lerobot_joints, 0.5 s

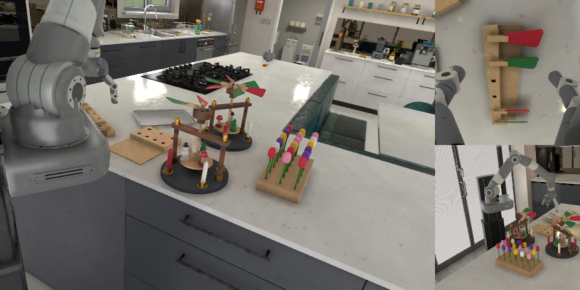R joints -48 36 26 100 -37 57 -113, 277 515 139, 3 0 -100, -100 -4 -3, 131, tips 0 -78 176, 30 125 157, 0 76 178, -30 124 157. Torso joints 880. Base. Camera -23 -698 569, 56 71 -43, 82 -56 14
{"j1.pos": -47.8, "j2.pos": 35.7, "j3.pos": 26.0, "j4.pos": 100.4, "j5.pos": -37.1, "j6.pos": 56.7, "j7.pos": -112.9, "grip.pos": 86, "thumb_x.pos": 0.0, "thumb_y.pos": -78.0, "thumb_z.pos": 175.9, "index_x.pos": 30.3, "index_y.pos": 124.8, "index_z.pos": 156.8, "middle_x.pos": 0.0, "middle_y.pos": 76.0, "middle_z.pos": 178.2, "ring_x.pos": -30.3, "ring_y.pos": 124.5, "ring_z.pos": 157.1, "t1.pos": 879.6, "forward.pos": 0.0, "left.pos": 0.0, "turn_left.pos": 0.0}

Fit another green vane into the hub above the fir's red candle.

{"j1.pos": -51.1, "j2.pos": 41.3, "j3.pos": 25.0, "j4.pos": 99.0, "j5.pos": -39.1, "j6.pos": 51.9, "j7.pos": -109.1, "grip.pos": 86, "thumb_x.pos": 0.0, "thumb_y.pos": -77.9, "thumb_z.pos": 175.9, "index_x.pos": 30.3, "index_y.pos": 124.7, "index_z.pos": 156.9, "middle_x.pos": 0.0, "middle_y.pos": 75.8, "middle_z.pos": 178.1, "ring_x.pos": -30.3, "ring_y.pos": 124.0, "ring_z.pos": 156.9, "t1.pos": 879.6, "forward.pos": 0.0, "left.pos": 0.0, "turn_left.pos": 0.0}
